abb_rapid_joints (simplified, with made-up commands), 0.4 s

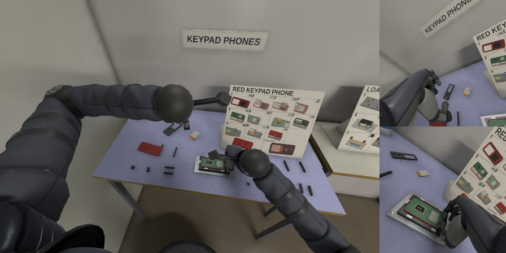R joints 31 21 -50 121 15 -93 53, 463 -28 25, -2 11 -99, 99 14 0, 0, tips 18 35 107, 19 55 109, 6 45 66, -10 41 59, -21 40 54. L joints 85 39 -74 134 44 -115 102, 480 140 222, 25 0 -97, -89 -39 -23, 28, tips 16 -17 107, 16 -77 108, 6 -44 74, -10 -40 66, -22 -39 59. Torso joints 638. Base. Head 17 45. Camera 128 23 553, 67 20 -71, 28 -96 0
T_ROB_R: MoveAbsJ [31.2,20.9,-50.2,120.9,15.3,-93.1,52.9], v10, fine, tool0;
T_ROB_R: g_MoveTo 0.2;
T_ROB_R: Set_thumb [17.6,34.7,106.7];
T_ROB_R: Set_index [18.7,55.3,108.5];
T_ROB_R: Set_middle [6.3,44.5,66.2];
T_ROB_R: Set_ring [-9.7,40.7,59.5];
T_ROB_R: Set_little [-21.3,40.3,54.1];
T_ROB_L: MoveAbsJ [84.7,39.0,-74.0,133.8,44.1,-114.6,102.1], v10, fine, tool0;
T_ROB_L: g_MoveTo 27.8;
T_ROB_L: Set_thumb [16.0,-17.3,106.8];
T_ROB_L: Set_index [16.1,-76.7,107.8];
T_ROB_L: Set_middle [6.3,-43.6,74.1];
T_ROB_L: Set_ring [-10.0,-40.2,65.6];
T_ROB_L: Set_little [-21.7,-39.4,59.4];
Set_torso [638.1];
Set_base [0.0,0.0,0.0];
Set_head [16.6,45.4];

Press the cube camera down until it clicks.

T_ROB_R: MoveAbsJ [31.2,20.9,-50.2,120.8,15.3,-93.1,52.9], v10, fine, tool0;
T_ROB_R: g_MoveTo 5.4;
T_ROB_R: Set_thumb [17.6,32.5,105.9];
T_ROB_R: Set_index [18.0,61.2,108.0];
T_ROB_R: Set_middle [6.3,43.5,69.7];
T_ROB_R: Set_ring [-9.7,40.4,63.0];
T_ROB_R: Set_little [-21.3,39.3,56.6];
T_ROB_L: g_MoveTo 28.0;
T_ROB_L: Set_thumb [16.5,-16.9,106.7];
T_ROB_L: Set_index [15.9,-76.4,107.9];
T_ROB_L: Set_middle [6.3,-43.7,74.2];
T_ROB_L: Set_ring [-10.0,-40.2,65.8];
T_ROB_L: Set_little [-21.5,-39.4,59.5];
